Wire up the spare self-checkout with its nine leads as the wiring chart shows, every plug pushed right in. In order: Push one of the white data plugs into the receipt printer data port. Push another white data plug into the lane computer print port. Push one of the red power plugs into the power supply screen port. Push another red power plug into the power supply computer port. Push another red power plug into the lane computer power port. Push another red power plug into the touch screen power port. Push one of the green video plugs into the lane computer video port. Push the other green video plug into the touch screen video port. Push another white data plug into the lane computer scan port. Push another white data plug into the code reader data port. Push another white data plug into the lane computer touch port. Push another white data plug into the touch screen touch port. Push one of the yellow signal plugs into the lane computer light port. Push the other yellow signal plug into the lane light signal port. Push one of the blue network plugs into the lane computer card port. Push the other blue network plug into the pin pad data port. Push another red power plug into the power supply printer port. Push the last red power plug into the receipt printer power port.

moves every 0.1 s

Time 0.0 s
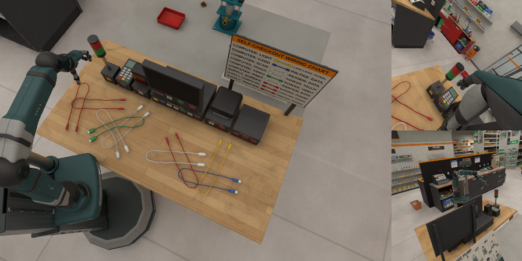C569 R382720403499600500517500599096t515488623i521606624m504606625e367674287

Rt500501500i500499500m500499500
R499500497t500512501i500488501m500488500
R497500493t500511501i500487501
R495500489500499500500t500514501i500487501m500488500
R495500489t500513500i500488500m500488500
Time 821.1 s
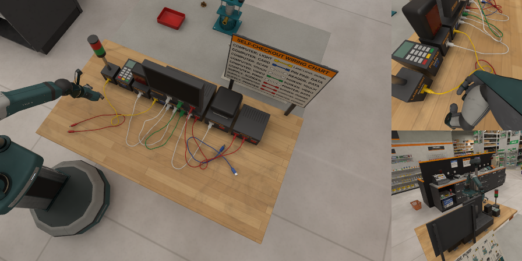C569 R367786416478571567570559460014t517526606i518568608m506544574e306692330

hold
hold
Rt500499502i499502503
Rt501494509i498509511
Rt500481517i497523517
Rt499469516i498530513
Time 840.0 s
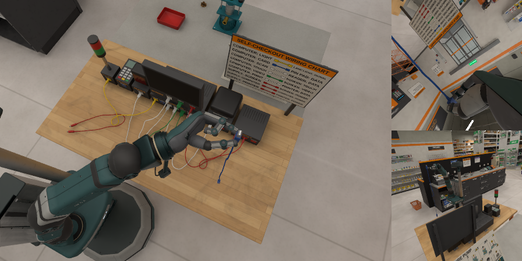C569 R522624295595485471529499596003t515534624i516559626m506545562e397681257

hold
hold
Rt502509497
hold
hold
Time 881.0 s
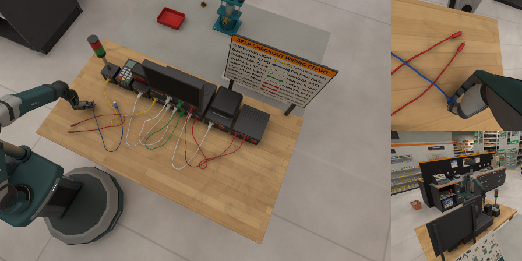C569 R358803402562574528427567486002t516534624i516558626m507545562e320694328

Rt501509497i502491497
hold
Ri501490497
Rt500507498i500493498
Rt500502499i500497499
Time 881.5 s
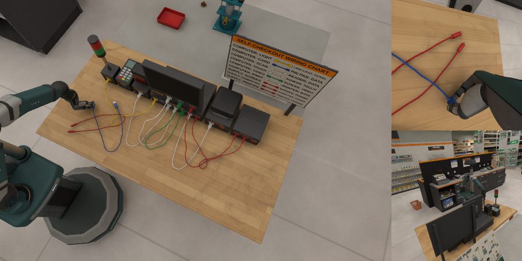C569 R358803402562573528427567486003t516534624i516559626m507545562e320693328

Rt500499500i500501500
Rt500497500i500503500
Rt500495500i500505500
Rt500491500i500510499m500499505
Rt500494500i500507499m500499504
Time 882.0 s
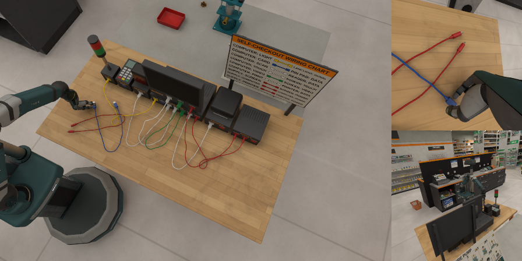C569 R358803402562573528427567486013t516526624i516565625m507544564e320693328

Rt500497500m500499508
Ri499503500m500500506
Rt500501500m500500506
Ri499503501m500500504
hold
R500499500i499504501m500500502
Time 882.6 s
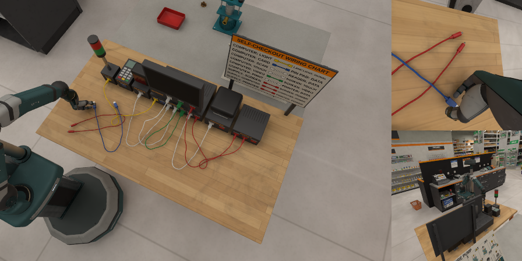C569 R358803402562573528427567486014t516526624i516566625m507543573e320693328

R500491500
R501482500500501500500
R504475500501505500500i499500500
R508475499502510501500i500498500
R512482498503514501500
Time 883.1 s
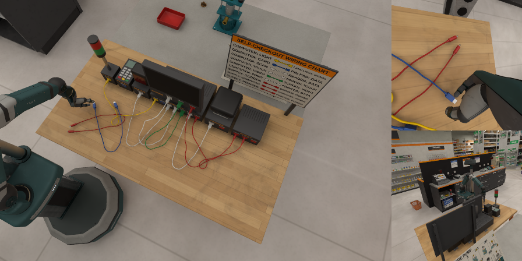C569 R359794402563573525426567492015t516526624i514569626m507543574e319691324

R515490498503517501500
R516495498504519501500
R517496498504519501500
R517496497505519501500
R516496497505519502500
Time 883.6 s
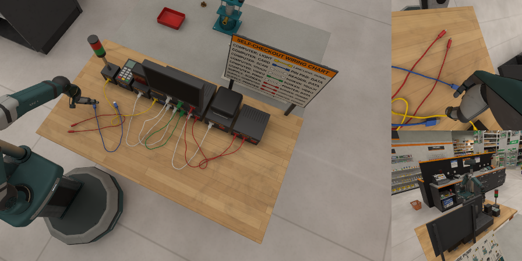C569 R368791400567574509426564521015t516526624i515568626m507543574e322690323

R516495497505519502500
R517495498505519502500
R517496497505518502500
R517496497505518502500
R517495497505518502500
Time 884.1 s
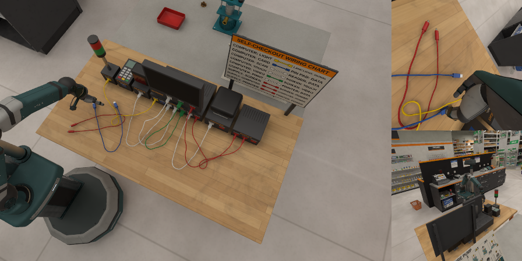C569 R376788398564576493436559550015t516526624i515568626m507543574e325691321

R517495497505519502500
R517496497505519502500
R517496497505518502500
R518495497505518502500
R518495497506518503500
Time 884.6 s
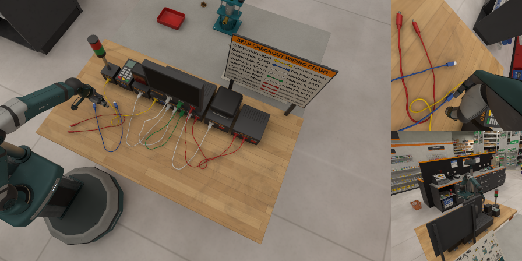C569 R385786396556580480454551573015t516526624i515568626m507543574e328691320

R518495496506519503500
R517495496506518503500
R518495496506518503500
R518495496506518502500
R518495496507518502500
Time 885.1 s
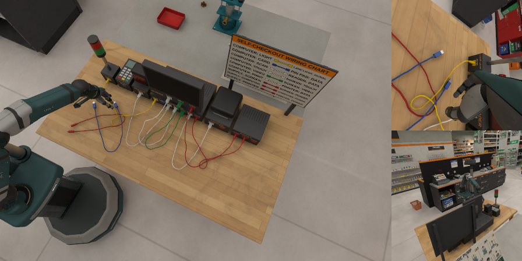C569 R393784394544585471479541589015t516526624i515568626m507543574e331692319

R518495496507518503500
R517496496506517503500
R516496496505515503500
R513497497505512502500
R509498497504508501500
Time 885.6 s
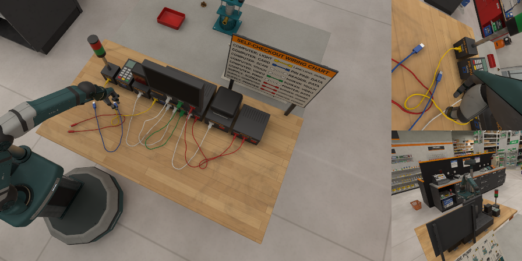C569 R401782393531590470504531595015t516526624i515568626m507543574e334693318

R504499498502504500500
hold
hold
hold
B496500500
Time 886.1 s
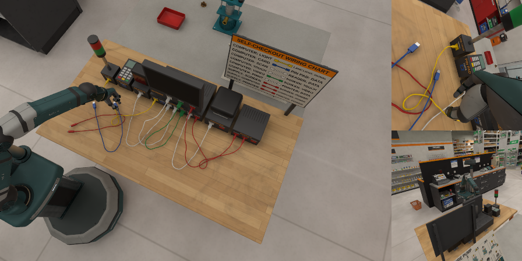C569 R402782392530591470508529595015t516526624i515568626m507543574e335692317

B486500500
B471500501
B457500502
B447500502
B441500502
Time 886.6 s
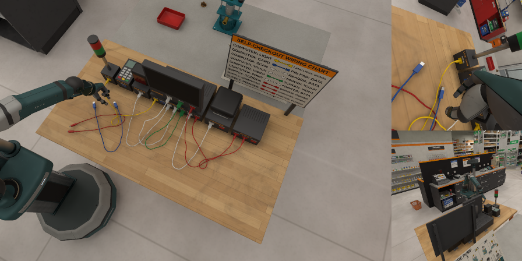C569 R384782401530591470507529595015t516526624i515568626m507543574e320692325

B438500502
B441500502
B449500501
B460500501
B474500501
